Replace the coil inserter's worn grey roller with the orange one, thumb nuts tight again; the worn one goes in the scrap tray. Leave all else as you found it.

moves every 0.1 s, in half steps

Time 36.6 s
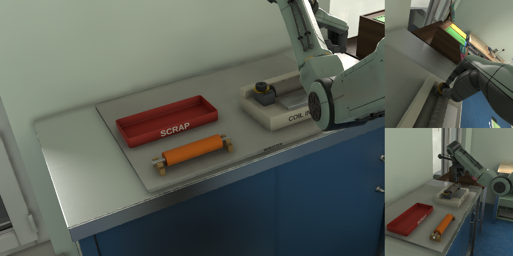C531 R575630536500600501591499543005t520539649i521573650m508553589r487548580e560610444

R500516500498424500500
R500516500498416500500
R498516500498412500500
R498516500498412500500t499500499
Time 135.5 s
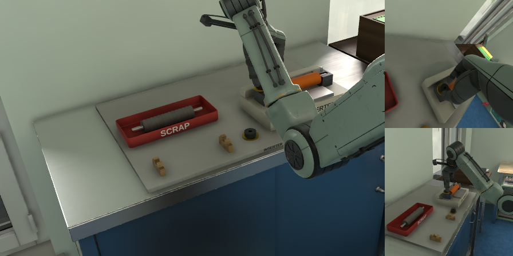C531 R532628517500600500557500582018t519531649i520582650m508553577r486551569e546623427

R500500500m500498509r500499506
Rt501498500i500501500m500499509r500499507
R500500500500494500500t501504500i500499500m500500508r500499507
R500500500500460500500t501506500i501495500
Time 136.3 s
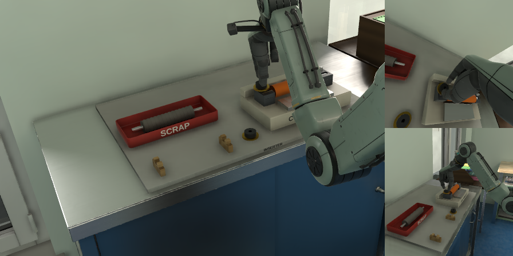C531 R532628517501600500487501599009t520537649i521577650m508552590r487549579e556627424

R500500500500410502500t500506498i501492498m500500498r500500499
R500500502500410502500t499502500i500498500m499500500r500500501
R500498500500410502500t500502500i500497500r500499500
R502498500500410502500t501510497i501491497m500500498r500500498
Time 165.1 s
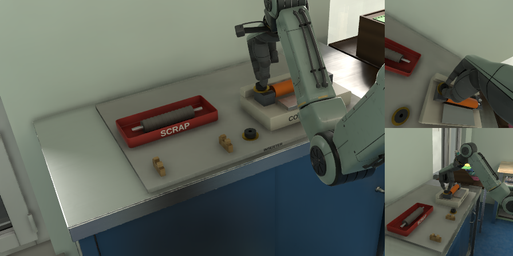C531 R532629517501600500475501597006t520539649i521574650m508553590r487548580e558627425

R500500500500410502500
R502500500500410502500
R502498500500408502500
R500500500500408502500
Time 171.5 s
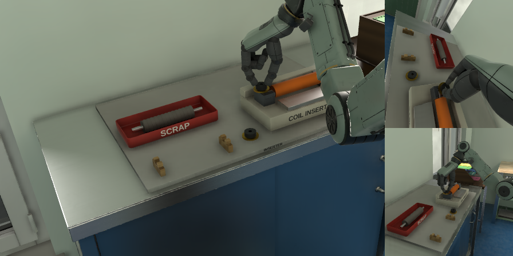C531 R532631517500600500404500529006t519539648i521573650m508553590r487548580e568616439

R502514500500558500500
R502514498500582500500
R500514500500588500500
R500512500498590500500
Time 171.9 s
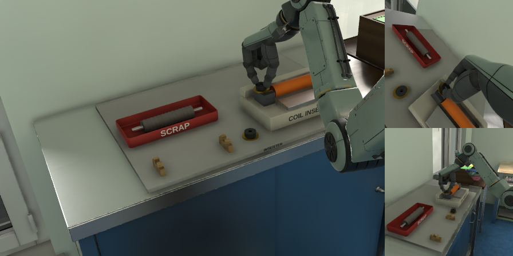C531 R532631517500600500437500578006t518539648i521573650m508553590r487548580e565625429

R500512500498592500500t502500501
R500514500500592498500
R500512498500590498500
R500514500498590498500t502500500
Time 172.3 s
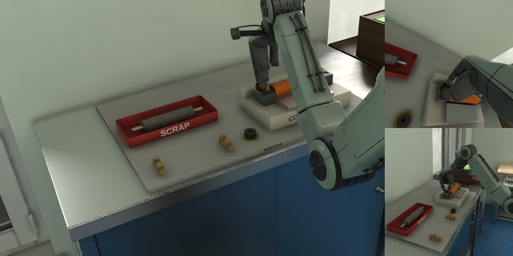C531 R532631517499600500501500600005t519539649i521574650m508553590r487548580e557628423

R500514500498590498500
R500514500498590498500i499500500
R500506500500570498500t502500500
R500494498500534498500
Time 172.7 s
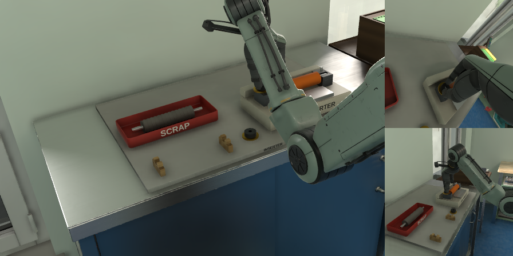C531 R532631517500600500554500584006t519539649i521574650m508553590r487548580e548625425

R500488500
hold
Rt499500500
hold
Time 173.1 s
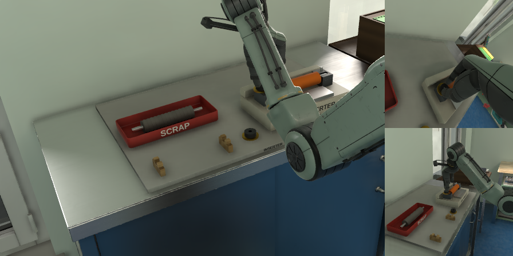C531 R532629517500600500555500583006t520539649i521574650m508553590r487548580e547624426

Ri500499500
R500500500500482500500t500497500i500503500
R500500500500452500500t499493500i499507500
R502500498500430500500t500490500i499510500
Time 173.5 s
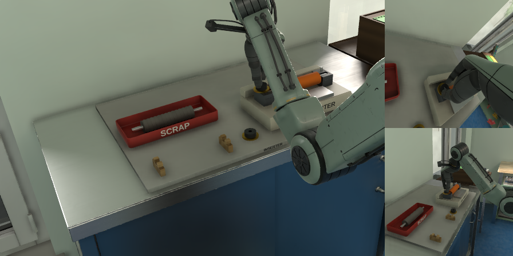C531 R532629517501600500540500592010t520536649i521576650m508553590r487548580e549625425

R502498498500424500500
R502498500500424500500t500496500
R500500500500422502500
R500500500500424502500
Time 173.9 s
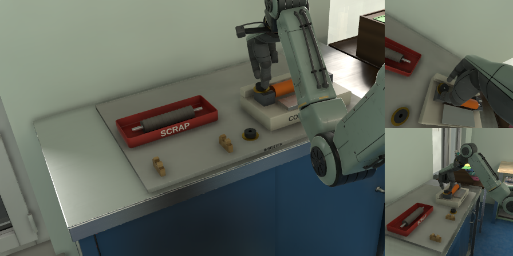C531 R532629517501600500475500597021t519529649i520583650m508553590r487548580e558628424

R500500500500424502500
R500508500500442502500
R502522500500472502500
R500522500
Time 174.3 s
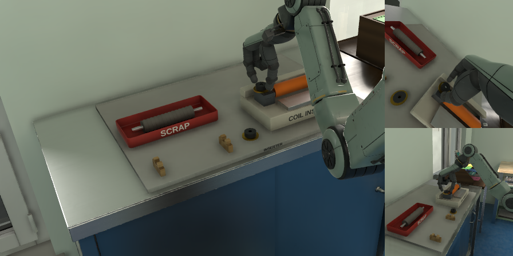C531 R533632517500600500443500582021t519528649i520584650m508553590r487548580e563626427

hold
R500502498
hold
hold
hold
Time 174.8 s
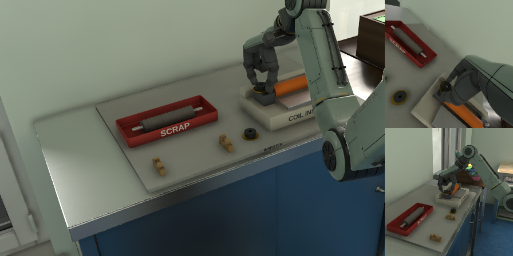C531 R533633517500600500444500583021t519528649i520584650m508553590r487548580e564627426

R500500500500502500500t500503500i500497500
R500500500500504500500t500507500i500494500
R500500500500504500500
R500500500500504500500t500505500i501494500
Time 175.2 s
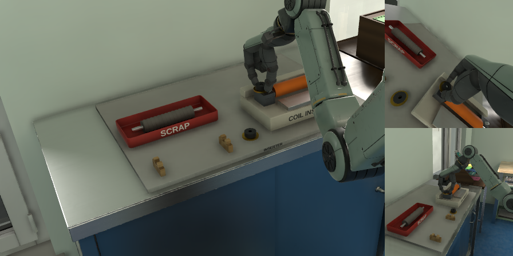C531 R533633517500600500446500584014t519534649i520579651m508553590r487548580e564627426

R500500500500504500500t500505500i500498500
R500500500500506500500t501509497i502489497m500500499r500500499
Rt502519494i503479493m500499496r500500497
R500500500500508500500t503527490i505471489r500500496
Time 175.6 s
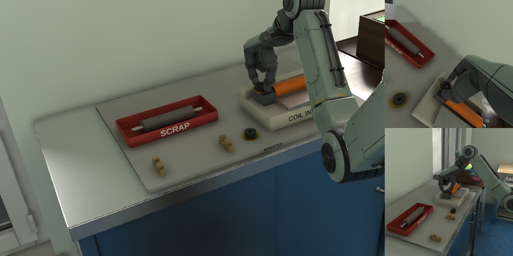C531 R533633517500600500449500586011t519536648i521577650m508552588r487548578e563628425

R500500500500524500500i505473490m500500496
R500498500500540500500t503527491i505473490m500500496r500500496
R498498500500546498500m500500496
R498498500500548498500t506526491m500500496r500500497
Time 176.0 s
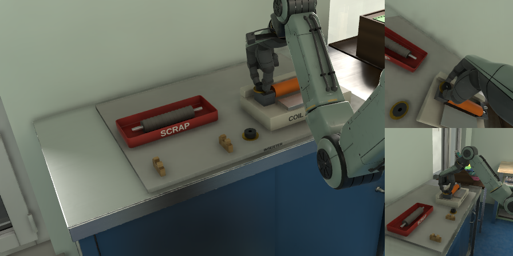C531 R532633517500600500473500596009t516536648i523576650m508552583r487548574e560629423

R500498500500548500500t508527491m500500496r500501497
R502498500500548500500
R502498498500548498500t511527491m500500496r500501497
R500498498500546498500
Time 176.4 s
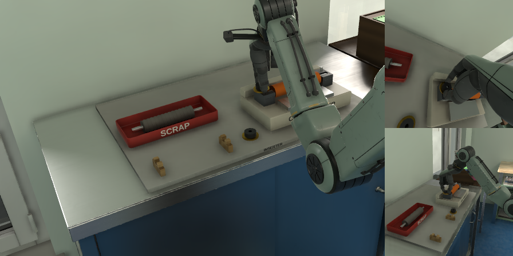C531 R532633517500600500509500600009t514536648i524576650m508552579r487549570e555629422

R502498500498532500500t512527491m500501498r500501498
R502498498498516500500
R502498498500508498500t514528491m500502499r500502499
hold
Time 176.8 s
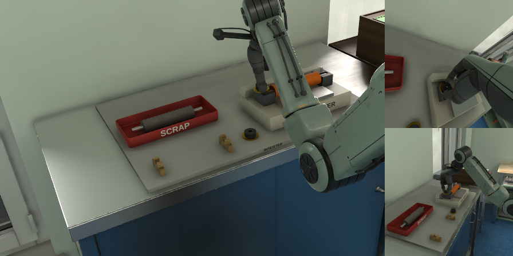C531 R532633517500600501525499597009t514536648i524576650m508553576r487550568e552628422

Rt515528490r499501499
hold
Rt512521494i501479493r500500499
Rt504507498i500493498r501500500
R500496500t499500500i500501500
R500496500t500499500
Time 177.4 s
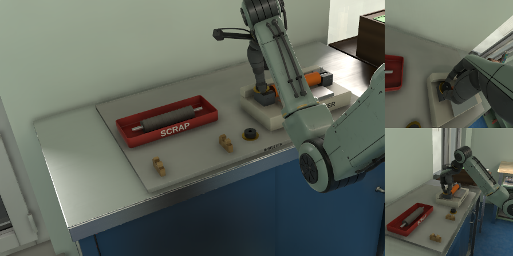C531 R532633517501600501525499597011t514535648i524577650m508554576r487551568e552628422

Ri500501500
R500494500t501500500i500501500
R500490498t501498500i500502500
R499476496498496500500t502493500i498507500m500499504r500499504
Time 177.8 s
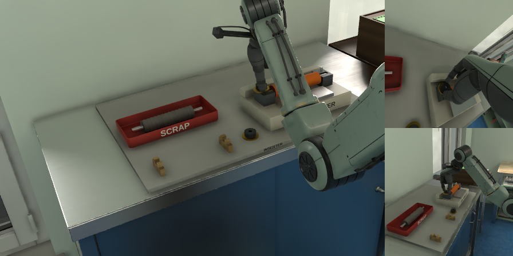C531 R533631517501600501526499597014t515534648i524579651m508554576r487551568e552628423

R496466489498488500500t503494500i497506499m500498508r500499506
R492474476500478500500t503496500i496503499m500498509r500499506
R485488463500470500500t503499500m500499508r499499506
R482496457500466500500m500500506r500499506
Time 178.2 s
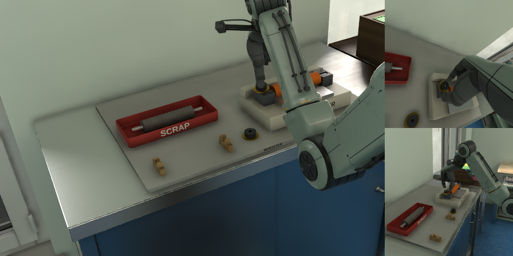C531 R531626512501600500510500599021t518528648i520584650m508552585r487550574e553628422

R481500454500466502500m500500503r500498505
R481502453498466502500m500501502r500499503
R483500453498466500500
R483502455498466500500
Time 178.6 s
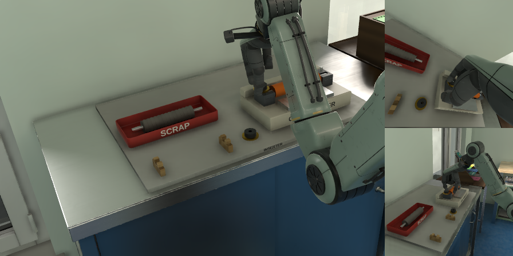C531 R526626501501600501484500599021t519528648i520584650m508552589r487548579e555632417

R482504457498466500500
R484512461498466502500m500500501
R487522470498468502500
R492544476500474500500
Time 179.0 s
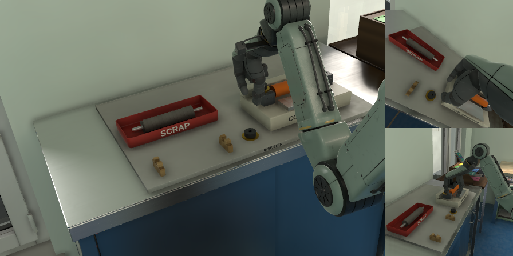C531 R523629493501600500459500591021t519528648i520584650m508553589r486548580e558635412

R495564483500484500500
R496554489498492502500
R499532496500496502500
R502516500500498500500
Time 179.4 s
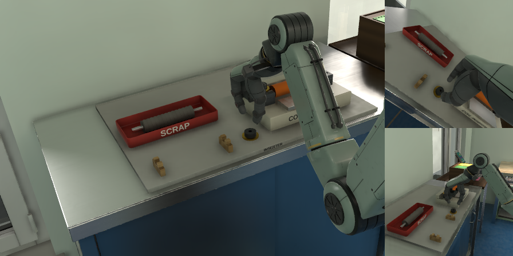C531 R522639490500600500451500587021t519528648i520584650m508553590r486548580e561639404

R500508500
hold
R500502500
R500500500
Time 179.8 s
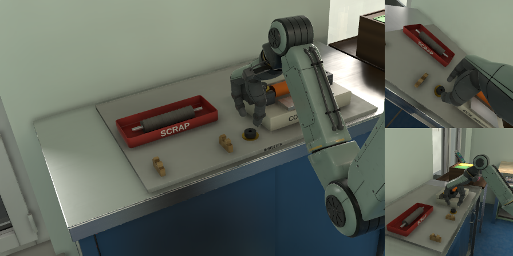C531 R522641490501600500451500587021t519528648i520584650m508553590r486548580e561639404

hold
R500502500
R500520500
R502538500
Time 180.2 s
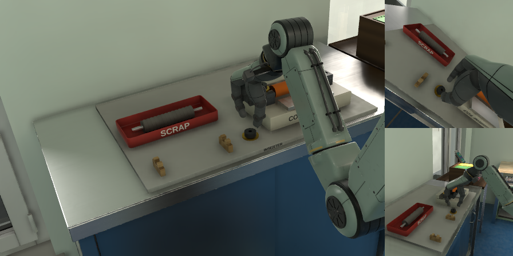C531 R522642490501600500451501587021t519528648i520584650m508553590r486548580e561639403

R502542500
R500536500
R500522500
R500508500502500502500
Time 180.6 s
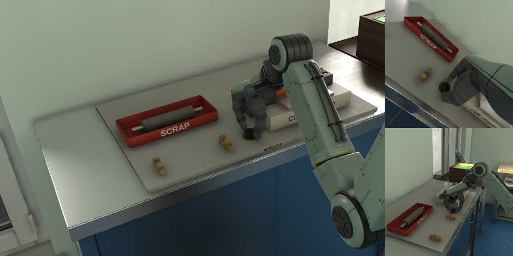C531 R522650490501600500451501587021t519528648i520584650m508553590r486548580e562641399

R500500500
R500498500500500500500
hold
Rt501501500
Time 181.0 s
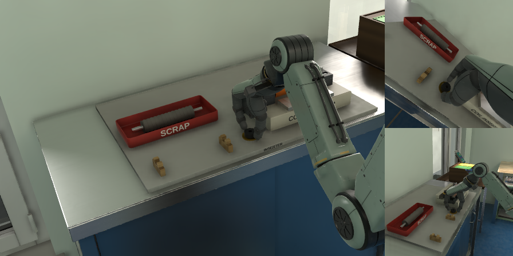C531 R522650490500600500451500587021t519528648i520584650m508553590r486548580e563641399

Rt500504500i500497500
R500502500
Rt500504500i500497500
Rt500503500i500497500
Rt500503500i500497500
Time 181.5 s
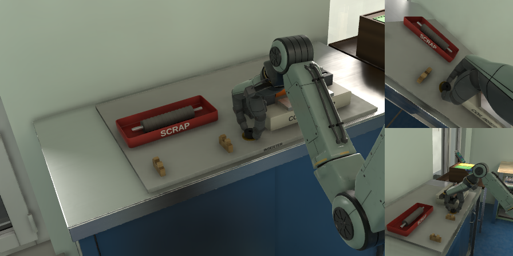C531 R522650490500600500451500587015t519533648i520580650m508553590r486548580e563641398

Rt500503500i500496500
Rt500501500i500499500
Rt501507498i501493498m500500498r500500498
R500502500t501513497i502488497m500499496r500500496
R500498500t501514496i502486496
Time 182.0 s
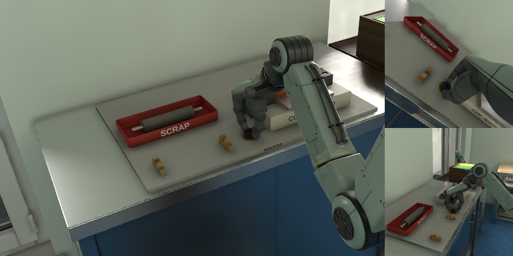C531 R522650490500600500451500587012t519535648i521579650m508552587r487549577e563641398

R500484500500498500500t501514496m500500496r500500496
R500464500t502514496i502486496m500500496r500500497
R500438500500496500500t501509498i501491498m500500496r500500497
R500416500500494500500t502505499i501495499m500500496r500501497
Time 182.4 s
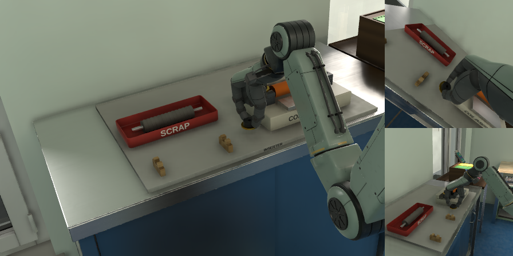C531 R522643490500600500449500586011t519535648i520578649m509552583r487549573e562639403

R504404503500494500500t502506499i501494499m500500496r500501497
R511402510498492500500t502508498i501492498m500500496r500501497
R530418527498486500500t501510498i501490498m500500497r500501497
R552440545500476500500t501511497i502489497m500501497
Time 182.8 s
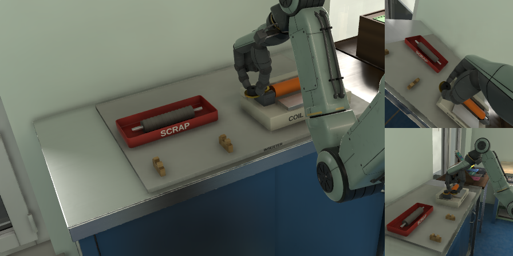C531 R527621494500600500441500580012t520535648i520579650m509552578r486550569e560632418

R568468557498472500500t501513497i502488497r500501498
R577490565498470500500t501514496i502486496m500502498r500502499
R578498569500470500500
R578498569502470500500t502515496
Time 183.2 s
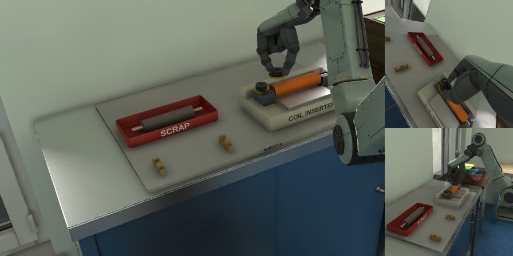C531 R541618507500600500425500567012t519535648i520578650m509554576r486552568e570623432

R578500569502470500500
R579500567500470500500
R577500565500472500500
R573498562502474500500
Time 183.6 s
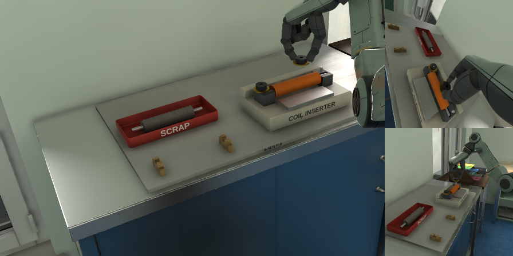C531 R559618522500600499412500547012t519535648i520578650m509554575r486552568e581611443

R566498557502476500500
R559500552502478498500
R548500542502482498500
R534500530502488498500
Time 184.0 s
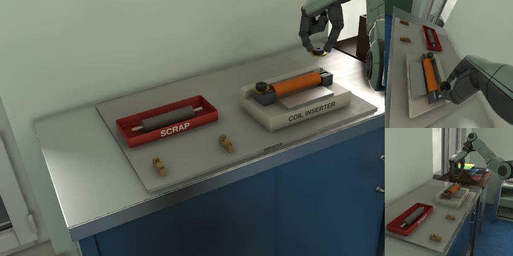C531 R573618534499600500405500530012t519535648i520578650m509554575r486552568e589597453

R520498517502492498500
R509498507
R503498505500498500500
hold
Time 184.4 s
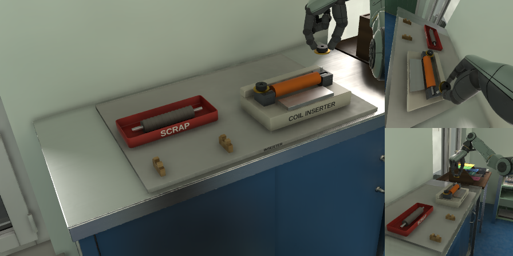C531 R575618536500600500404500527012t519535648i520578650m509554575r486552568e590593455

R500500500
hold
hold
R500518500
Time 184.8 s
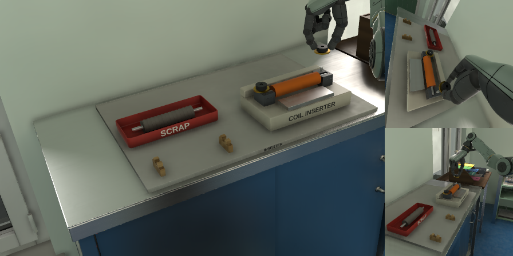C531 R575619536500600500404500527012t519535648i520578650m509554575r486552568e590593455

R500538500
R500546500
R500544500t503514496
R500532500
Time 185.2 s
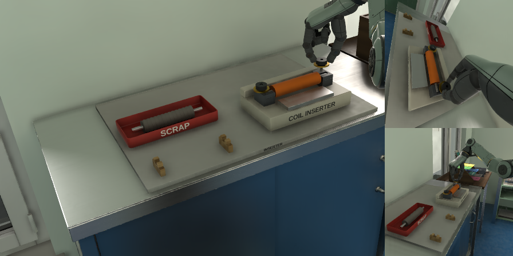C531 R575629536500600500404500527012t519535648i520578650m509554575r486552568e590596453

R500520500
R500514500t503512497i502489497
R500512498t502507499i501493499r500500499
R500508498t502506499i501495499
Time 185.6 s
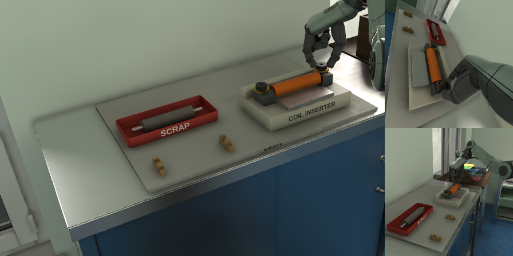C531 R575631537500600500404500527013t520535648i521578650m509554575r486552568e590598452

Rt502507499i501494499m500500501r500499500
R498504500t502509498i501492498
Rt502510498i501490498
R500504500500504500500t502513497i501488497
R500504500500528500500t502514496i502487496
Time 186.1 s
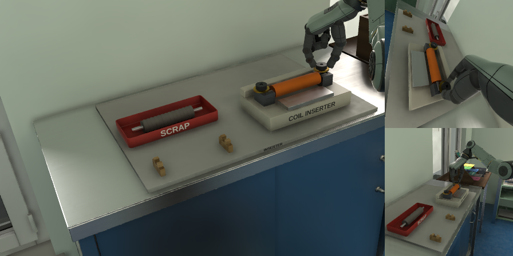C531 R575631537500600500404500527013t520535648i520578650m509554576r486551567e590598452

R500504500500554498500t502515496i502486496r500501500
R500504498500568500500m500500499
R500504498500576500500t503514496
R500504500500578500500
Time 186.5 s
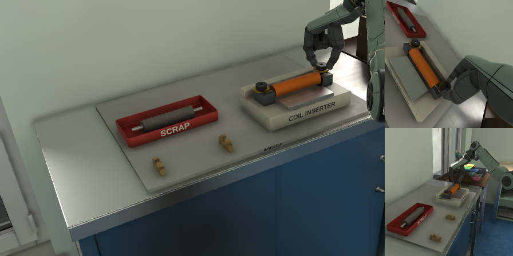C531 R575631536500600500428500570012t519535648i521578649m509554576r486552567e587611443

R500502500500578500500
R500502500500580500500
R500504500500580500500
R500502500502580498500
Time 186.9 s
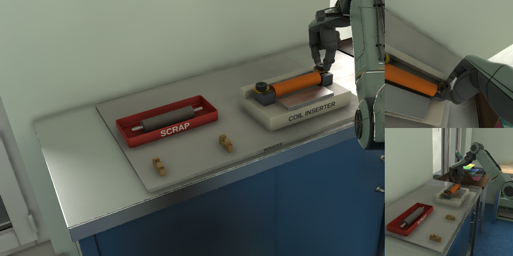C531 R575632536500600500480500598012t519535648i521578649m509554575r486552567e579620435

R500502500500578498500
R500502500500556500500
hold
R500502500500506498500
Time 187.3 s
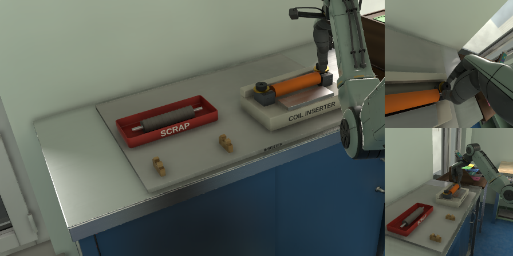C531 R575632536499600500520500598012t519535648i521578649m509554575r486552567e573622434

hold
hold
R500500500t503513497i501488497
R500498500t502506499i501495499
